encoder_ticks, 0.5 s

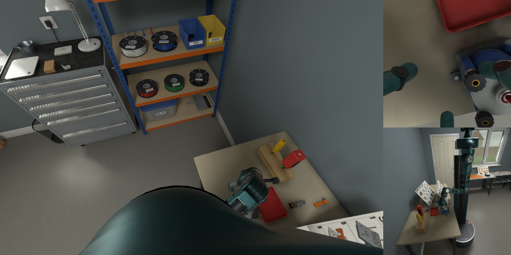R joints 65 -6 116 14 -73 159, 241 -284 96, 0 0 -100, -72 69 0, 81, tips 0 -48 152, 44 25 153, -41 24 153. Torso joints 828. Base. Camera 101 -20 861, 55 -13 -83, -23 -97 0
2784,1980,3373,2205,1221,3858,81,0,-48,152,44,25,153,-41,24,153,828,0,0,2048

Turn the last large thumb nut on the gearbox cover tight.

2686,1988,3363,2143,1238,3956,78,0,-49,152,39,23,152,-42,24,153,828,0,0,2048
